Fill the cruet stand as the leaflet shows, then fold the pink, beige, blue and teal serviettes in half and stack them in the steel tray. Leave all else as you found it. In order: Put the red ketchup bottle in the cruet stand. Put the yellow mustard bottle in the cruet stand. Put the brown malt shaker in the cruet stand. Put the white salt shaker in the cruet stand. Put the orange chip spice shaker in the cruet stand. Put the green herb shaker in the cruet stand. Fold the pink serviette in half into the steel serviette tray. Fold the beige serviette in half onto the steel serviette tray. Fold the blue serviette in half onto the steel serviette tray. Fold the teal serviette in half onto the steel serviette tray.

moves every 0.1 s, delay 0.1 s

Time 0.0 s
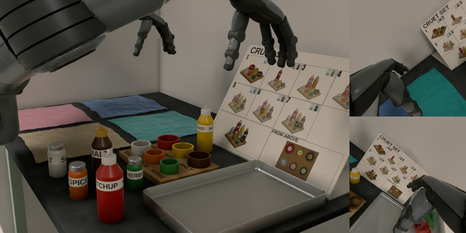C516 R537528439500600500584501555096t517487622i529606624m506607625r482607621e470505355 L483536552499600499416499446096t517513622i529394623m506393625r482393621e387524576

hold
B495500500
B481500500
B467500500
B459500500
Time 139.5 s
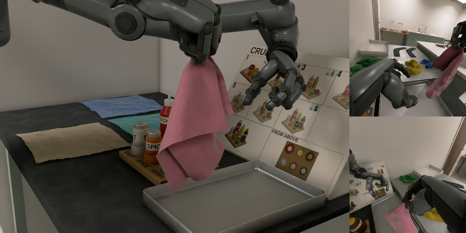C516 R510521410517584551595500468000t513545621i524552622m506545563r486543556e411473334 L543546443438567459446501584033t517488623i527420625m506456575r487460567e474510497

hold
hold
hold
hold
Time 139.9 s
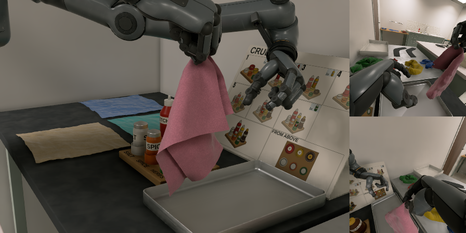C516 R510521410517584551595500468000t513545621i524552622m506545563r486543556e411473334 L543546443438567459446501584033t517488623i527420625m506456575r487460567e474510497

hold
hold
hold
hold
hold
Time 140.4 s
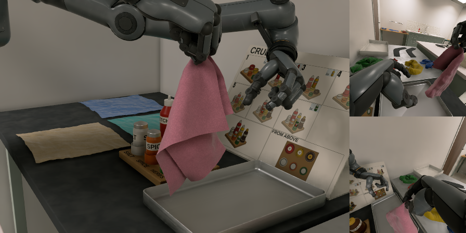C516 R510521410517584551595500468000t513545621i524552622m506545563r486543556e411473334 L543546443438567459446501584033t517488623i527420625m506456575r487460567e474510497

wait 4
L498501499
L496502497
L494503495
L492503493
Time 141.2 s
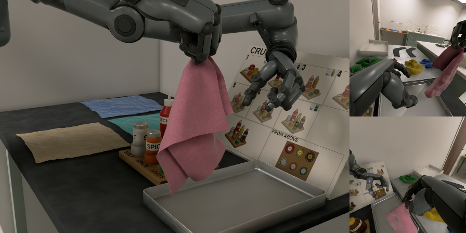C516 R510521410517584551595500468000t513545621i524552622m506545563r486543556e411473334 L542547442438567460446501584033t517488623i527420625m506456575r487460567e472513497

L490505492
L488506490
L487506489
L487506490
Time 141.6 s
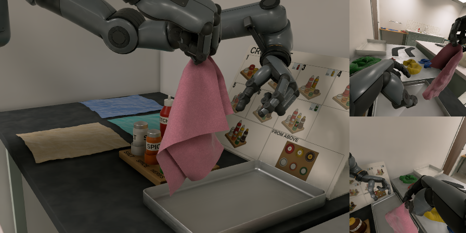C516 R510521410517584551595500468000t513545621i524552622m506545563r486543556e411473334 L537549439438567460446501584033t517488623i527420625m506456575r487460567e468521497

L487507490
L487508490
L488508490
L488509490
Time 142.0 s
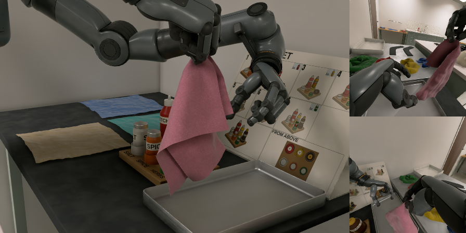C516 R510521410517584551595500468000t513545621i524552622m506545563r486543556e411473334 L532552434438567460446501584033t517488623i527420625m506456575r487460567e463527497

L487510491
L487511492
L488511493
L488510493
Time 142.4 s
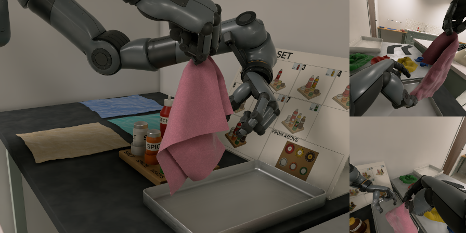C516 R510521410517584551595500468000t513545621i524552622m506545563r486543556e411473334 L526558430438567460446500584033t517488623i527420625m506456575r487460567e459533496

L489509492e493506506
L489510493
L491508495
L492507496
